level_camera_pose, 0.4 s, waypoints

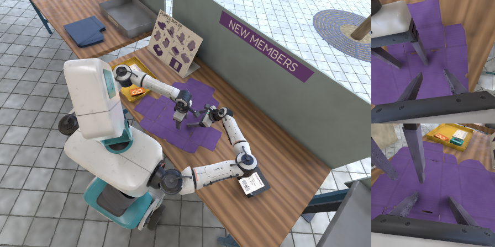R 137 967 590, -58 76 30, 46 0 89, 98. L 65 921 537, 4 100 8, -46 8 -88, 70. Base. Camera 986, 8 86 50, 100 -10 0
R534742398442576530546500589098 L516730384504600508454508412070 B500500500

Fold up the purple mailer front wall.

R533748396444578528545500589100 L511732375501600502454503411030
